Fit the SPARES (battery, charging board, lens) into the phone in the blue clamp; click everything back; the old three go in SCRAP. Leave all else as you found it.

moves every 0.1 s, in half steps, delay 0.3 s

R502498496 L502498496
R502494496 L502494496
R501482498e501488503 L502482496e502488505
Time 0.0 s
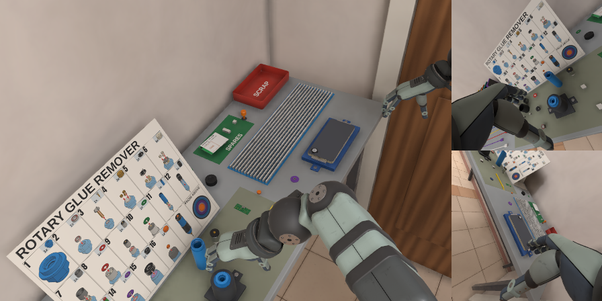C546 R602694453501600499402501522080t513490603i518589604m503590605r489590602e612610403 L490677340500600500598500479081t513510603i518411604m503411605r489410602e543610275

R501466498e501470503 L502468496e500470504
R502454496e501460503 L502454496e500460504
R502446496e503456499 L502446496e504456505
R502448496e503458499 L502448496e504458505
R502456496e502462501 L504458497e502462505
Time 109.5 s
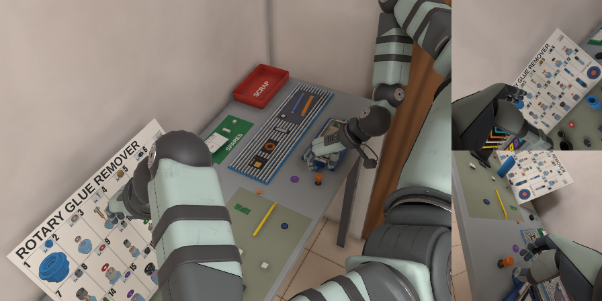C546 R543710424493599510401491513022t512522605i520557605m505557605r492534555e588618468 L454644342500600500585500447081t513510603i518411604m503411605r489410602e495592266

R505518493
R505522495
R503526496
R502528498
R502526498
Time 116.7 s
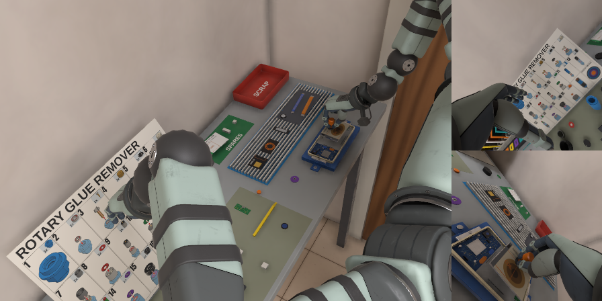C546 R557708462495600506416492554000t513536604i519548605m506543605r492536547e612602467 L454644342500600500585500447081t513510603i518411604m503411605r489410602e495592266

hold
hold
R497488506500502500500
R488480516500504500500
R475478535500506500500
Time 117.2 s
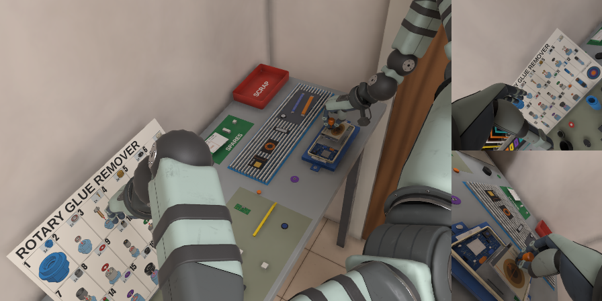C546 R557708462494600506416492554000t513536604i519548605m506543605r492536547e612602467 L454644342500600500585500447081t513510603i518411604m503411605r489410602e495592266

R462480551500506500500
R450480568500506502500
R442480579500508502500
R441480584500508500500
R441480584500506500500
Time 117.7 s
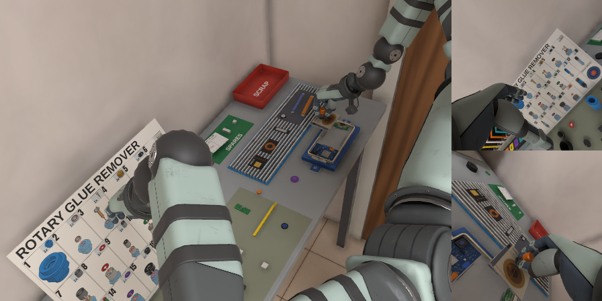C546 R550704472495600506419492558000t513536604i519548605m506543605r492536547e606596465 L454644342500600500585500447081t513510603i518411604m503411605r489410602e495592266

R442480583500506500500
R444480583500506500500e460516500
R444480583502506500500e460522500
R444480583502508500500
R441478584500508500500
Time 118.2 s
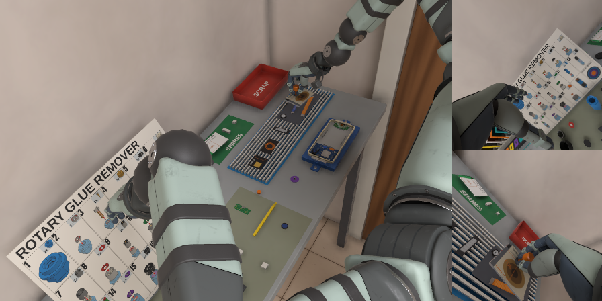C546 R533699495495600506423493563000t513536604i519548605m506543605r492536547e593594463 L454644342500600500585500447081t513510603i518411604m503411605r489410602e495592266

R442478583500506500500t503510496
R443480585502506500500
R446480583502506502500
R458482565502504502500
R472484542
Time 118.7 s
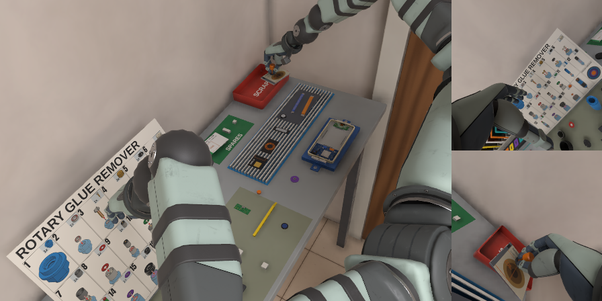C546 R519695516496600505426494567000t513536604i519548605m506543605r492536547e581602463 L454644342500600500585500447081t513510603i518411604m503411605r489410602e495592266

R489490519
R499494504
hold
hold
hold
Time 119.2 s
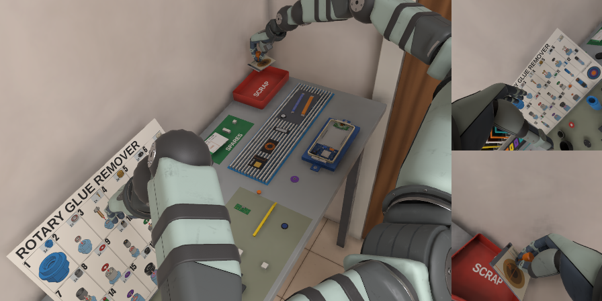C546 R508692531496600506428493570000t513536604i519548605m506543605r492536547e571616461 L454644342500600500585500447081t513510603i518411604m503411605r489410602e495592266

hold
R502502498 L502504498
R502514498e498524500 L502516498e498518502
R502532498e498542500 L502534498e498536502
R504544499e496552499 L502546498e498544502
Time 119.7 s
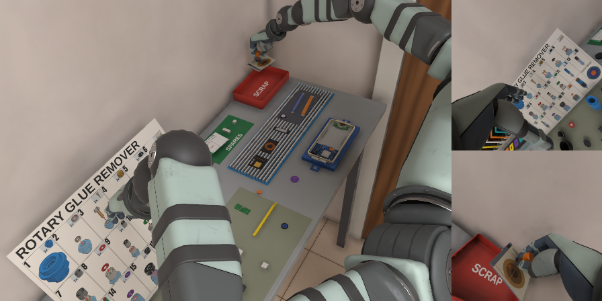C546 R508692531496600506429492570000t513536604i519548605m506543605r492536547e571616461 L454644342500600500585500447081t513510603i518411604m503411605r489410602e495592266

R502546498e496552499 L502548498e498544502
R502542498e496550499 L502544498e498542502
R503530496e498540498 L502532498e499536504
R503514496e498524498 L502514498e501522504
hold
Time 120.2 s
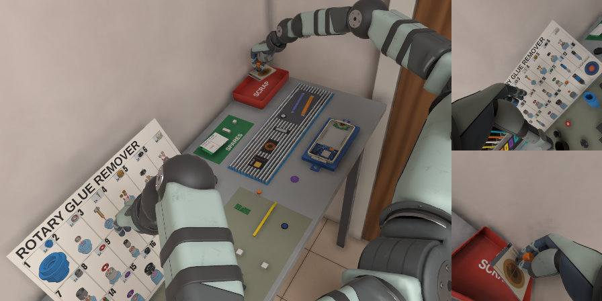C546 R508703531496600506429492570000t513536604i519548605m506543605r492536547e571626461 L454655342500600500585500447081t513510603i518411604m503411605r489410602e494601266

hold
hold
hold
R502508498
R503518496
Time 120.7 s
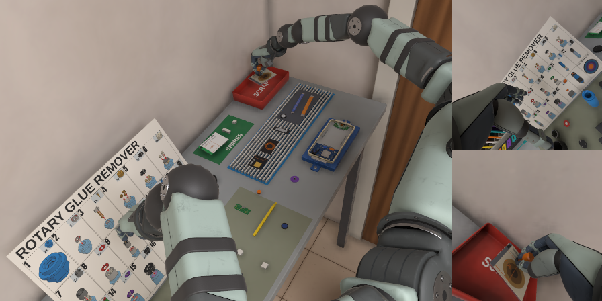C546 R508706531496600506429492570000t513536604i519548605m506543605r492536547e571631461 L454658342500600500585500447081t513510603i518411604m503411605r489410602e495607266

R503530496
R502538498
R502538498
R503530496
R503518496
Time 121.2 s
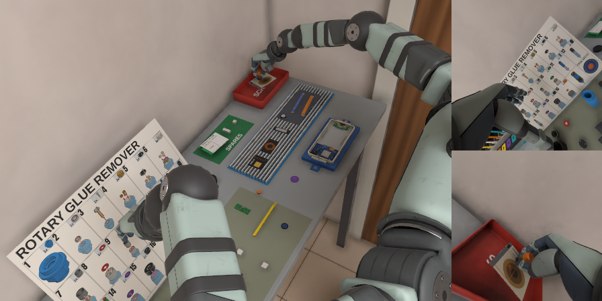C546 R508711531496600506429493570000t513536604i519548605m506543605r492536547e570634461 L454658342500600500585500447081t513510603i518411604m503411605r489410602e495607266

R503512496t502510497i499491497m499498499
R503510496
R503508496
R503508496
R502506498
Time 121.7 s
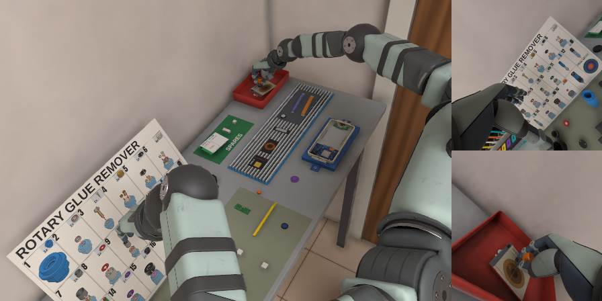C546 R508718531496600506429493570000t513535604i520548605m505543604r492536547e569642461 L454658342500600500585500447081t513510603i518411604m503411605r489410602e495607266

R504506499t503510496i498492497m501500500
hold
hold
R504508499
R505510497
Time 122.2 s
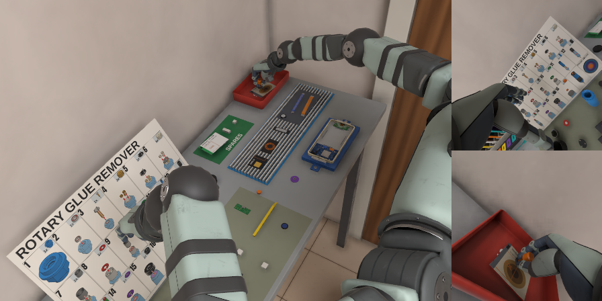C546 R508719531495600507429492569000t512536604i521547605m505543604r492536547e569644460 L454658342500600500585500447081t513510603i518411604m503411605r489410602e495607266

R505512497
hold
hold
hold
R507512495511502510500
